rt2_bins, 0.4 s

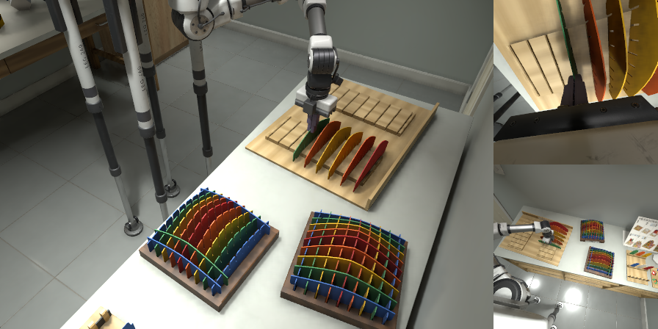R 661 5 904, 1 1 -100, 99 -11 0, 1. Base. Camera 965 -888 1631, -37 62 -69, 85 52 1

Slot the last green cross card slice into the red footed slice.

0 128 125 177 128 128 125 254 128 128 128
